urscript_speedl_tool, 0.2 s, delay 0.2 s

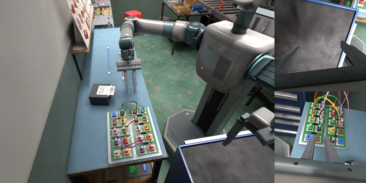R -33 576 589, 11 72 -69, -99 -1 -16, 27. L 309 446 170, 0 100 0, -47 0 88, 128. Base. Camera 1509, -1 70 72, 100 1 0

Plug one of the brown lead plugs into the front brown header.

speedl(in_tool([-0.196, 0.049, -0.100, -0.05, 0.19, 0.06]), a=5) # right
rq_move(201) # right
speedl(in_tool([0.000, 0.000, 0.000, 0.00, 0.00, 0.00]), a=5) # left
rq_move(0) # left
set_base([0.000, 0.000, 0.00])
